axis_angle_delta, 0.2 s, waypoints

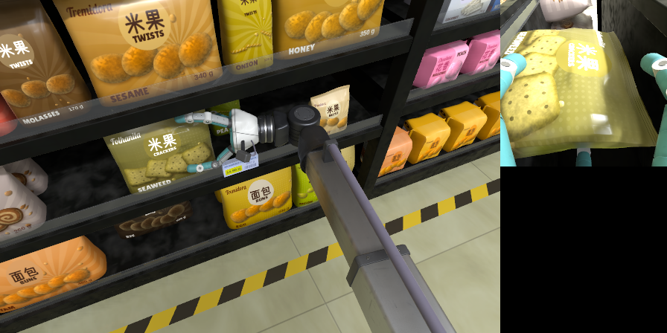R 606 727 530, -45 89 0, 55 28 79, 131, tips 0 -74 147, 64 37 147, -64 37 146. Camera 198 373 1004, 59 31 -75, 41 -91 -6

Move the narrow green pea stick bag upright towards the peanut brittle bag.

position: 2.8 -5.6 0.3; rotation: 0.02 0.29 -0.96 5.4; gripper: 13.6; thumb: 0.0 -0.3 0.0; index: 0.4 0.2 0.0; middle: -0.2 0.1 0.0
